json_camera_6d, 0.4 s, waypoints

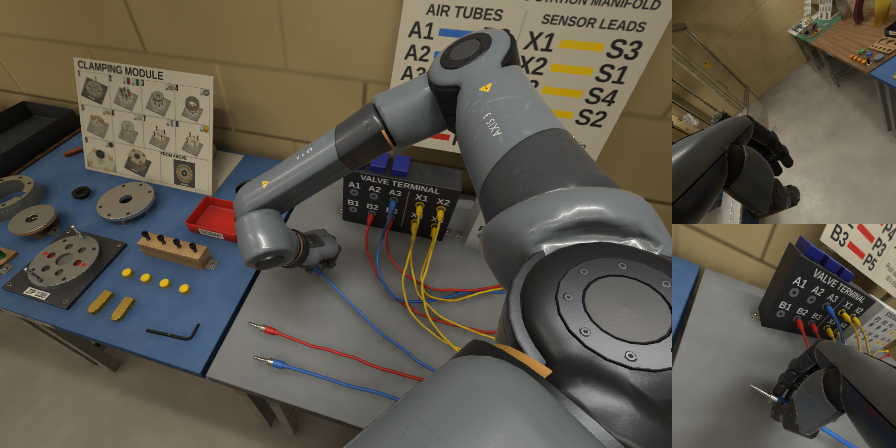R -46 86 683, -6 61 79, 78 -46 41, 7, tips 17 36 122, 25 59 124, 6 60 123, -14 42 57. L -541 229 -71, -1 67 74, 99 11 -9, 22, tips 16 -28 124, 25 -66 124, 6 -66 124, -13 -40 66. Base. Head -35 48. Camera 609, 0 -67 -74
{"right": {"position": [-0.046, 0.086, 0.683], "rotation": [-0.618, -0.642, 0.453, 0.784, -0.462, 0.414], "gripper": 0.007, "thumb": [0.017, 0.036, 0.122], "index": [0.025, 0.059, 0.124], "middle": [0.006, 0.060, 0.123], "ring": [-0.014, 0.042, 0.057]}, "left": {"position": [-0.541, 0.229, -0.071], "rotation": [0.143, -0.732, 0.666, 0.990, 0.114, -0.087], "gripper": 0.022, "thumb": [0.016, -0.028, 0.124], "index": [0.025, -0.066, 0.124], "middle": [0.006, -0.066, 0.124], "ring": [-0.013, -0.040, 0.066]}, "base": [0.000, 0.000, 0.000], "head": [-0.610, 0.839]}

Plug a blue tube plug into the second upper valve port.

{"right": {"position": [-0.044, 0.079, 0.673], "rotation": [-0.572, -0.665, 0.479, 0.818, -0.426, 0.385], "gripper": 0.000, "thumb": [0.020, 0.064, 0.109], "index": [0.024, 0.042, 0.117], "middle": [0.006, 0.047, 0.117], "ring": [-0.013, 0.043, 0.056]}, "left": {"position": [-0.542, 0.229, -0.072], "rotation": [0.143, -0.733, 0.666, 0.990, 0.114, -0.087], "gripper": 0.022, "thumb": [0.016, -0.028, 0.124], "index": [0.025, -0.066, 0.124], "middle": [0.006, -0.066, 0.125], "ring": [-0.013, -0.040, 0.066]}, "base": [0.000, 0.000, 0.000], "head": [-0.610, 0.839]}
